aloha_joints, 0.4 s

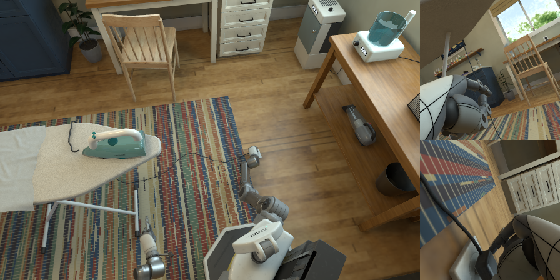R joints 25 14 82 43 -61 -9 0, 397 -800 36, -21 -53 -82, 78 -60 18, 33, tips 13 17 134, 16 85 136, 7 47 81, -11 44 72. L joints 21 62 -24 124 -147 30 -132, 574 162 437, 49 -47 -73, -73 23 -64, 0, tips 27 -85 103, 31 -119 131, 5 -44 70, -11 -41 63. Torso joints 160. Camera 125 247 1925, 29 -42 -86, -82 -57 0
[0.360, 1.075, -0.412, 2.173, -2.564, 0.522, -2.304, 0.00, 0.027, -0.085, 0.103, 0.031, -0.119, 0.131, 0.005, -0.044, 0.070, -0.011, -0.041, 0.063, 0.435, 0.248, 1.424, 0.746, -1.060, -0.164, -0.003, 0.32, 0.013, 0.017, 0.134, 0.016, 0.085, 0.136, 0.007, 0.047, 0.081, -0.011, 0.044, 0.072, 0.160]

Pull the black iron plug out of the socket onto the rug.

[0.360, 1.075, -0.412, 2.173, -2.564, 0.522, -2.304, 0.00, 0.027, -0.085, 0.103, 0.031, -0.119, 0.131, 0.006, -0.043, 0.069, -0.011, -0.041, 0.063, 0.435, 0.248, 1.425, 0.746, -1.061, -0.164, -0.002, 0.23, 0.015, 0.023, 0.134, 0.016, 0.076, 0.136, 0.007, 0.047, 0.081, -0.011, 0.044, 0.072, 0.160]
